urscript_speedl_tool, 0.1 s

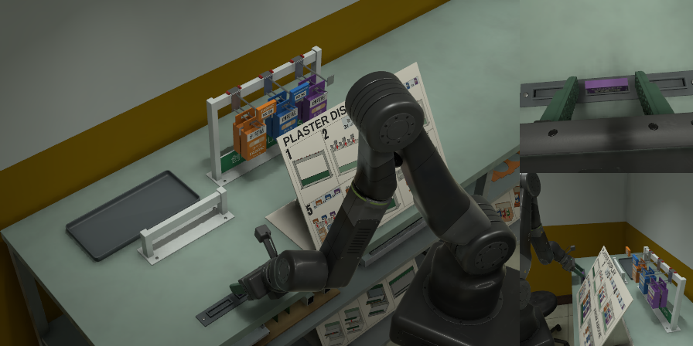R -43 1319 1126, -44 72 53, 77 0 64, 64. Base. Camera 1363, -1 67 74, 100 2 0

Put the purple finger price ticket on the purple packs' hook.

speedl(in_tool([-0.026, 0.006, 0.048, 0.00, 0.00, 0.00]), a=5)
rq_move(106)
set_base([0.000, 0.000, 0.00])
